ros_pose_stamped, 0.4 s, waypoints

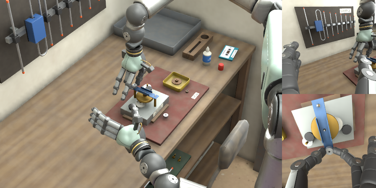R 569 -211 112, 0 0 -100, 52 86 0, 11, tips 0 -15 144, 23 90 140, 0 14 146, -23 85 142. L 577 71 225, 66 -74 14, -70 -67 -24, 126, tips 0 76 145, 23 -74 147, 0 -74 147, -23 -74 147. Base. Camera 278 1133 1249, 15 -74 -65, -98 -18 -1
right_pose: {position: {x: 0.5685, y: -0.2114, z: 0.1123}, orientation: {x: 0.268, y: 0.963, z: 0.002, w: 0.002}}
right_gripper: {position: 0.0113}
right_thumb: {thumb_x: 0.0000, thumb_y: -0.0148, thumb_z: 0.1440}
right_index: {index_x: 0.0230, index_y: 0.0896, index_z: 0.1396}
right_middle: {middle_x: 0.0000, middle_y: 0.0143, middle_z: 0.1458}
right_ring: {ring_x: -0.0230, ring_y: 0.0853, ring_z: 0.1416}
left_pose: {position: {x: 0.5767, y: 0.0714, z: 0.2245}, orientation: {x: 0.559, y: -0.339, z: 0.723, w: 0.221}}
left_gripper: {position: 0.1261}
left_thumb: {thumb_x: 0.0000, thumb_y: 0.0757, thumb_z: 0.1449}
left_index: {index_x: 0.0230, index_y: -0.0741, index_z: 0.1465}
left_middle: {middle_x: 0.0000, middle_y: -0.0741, middle_z: 0.1465}
left_ring: {ring_x: -0.0230, ring_y: -0.0741, ring_z: 0.1465}
base: {forward: 0.0000, left: 0.0000, turn_left: 0.000}

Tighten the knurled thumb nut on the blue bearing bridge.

right_pose: {position: {x: 0.5683, y: -0.2119, z: 0.1123}, orientation: {x: 0.336, y: 0.942, z: 0.002, w: 0.001}}
right_gripper: {position: 0.0000}
right_thumb: {thumb_x: 0.0000, thumb_y: -0.0032, thumb_z: 0.1397}
right_index: {index_x: 0.0230, index_y: 0.0838, index_z: 0.1428}
right_middle: {middle_x: 0.0000, middle_y: -0.0048, middle_z: 0.1381}
right_ring: {ring_x: -0.0230, ring_y: 0.0816, ring_z: 0.1435}
left_pose: {position: {x: 0.5767, y: 0.0716, z: 0.2245}, orientation: {x: 0.559, y: -0.339, z: 0.723, w: 0.221}}
base: {forward: -0.0001, left: 0.0000, turn_left: 0.000}
